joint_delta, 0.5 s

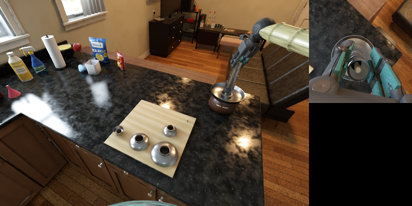R joints 105 28 73 60 101 66 14, 1052 -191 329, 37 12 -92, 31 -95 0, 37. Torso joints 799. Base. Head 18 42. Camera 130 25 740, 70 23 -67, 31 -95 0

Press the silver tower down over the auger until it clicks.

R478504505508482485508490
